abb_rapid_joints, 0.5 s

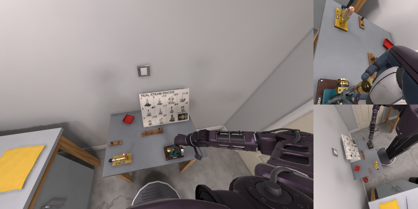R joints 43 69 -92 116 49 -22 1, 329 -180 190, 0 0 -100, 52 85 0, 13, tips 13 21 104, 13 58 106, 5 37 62, -8 34 55, -18 33 50. Torso joints 871. Base. Camera 127 -17 830, 66 -11 -75, -17 -99 0
MoveAbsJ [42.6,68.9,-91.9,116.1,49.3,-21.8,1.2], vmax, fine, tool0;
g_MoveTo 13.4;
Set_thumb [12.6,21.2,103.9];
Set_index [12.9,57.8,105.7];
Set_middle [5.2,36.5,62.0];
Set_ring [-8.3,33.9,55.1];
Set_little [-18.0,33.0,49.9];
Set_torso [871.2];
Set_base [0.0,0.0,0.0];

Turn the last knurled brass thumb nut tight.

MoveAbsJ [59.3,62.1,-104.2,103.9,106.7,-36.3,-78.0], vmax, fine, tool0;
g_MoveTo 13.3;
Set_thumb [12.8,20.8,103.9];
Set_index [12.4,58.2,105.7];
Set_middle [5.2,36.6,62.2];
Set_ring [-8.4,33.3,54.3];
Set_little [-17.8,33.0,50.0];
Set_base [-0.1,0.0,0.0];
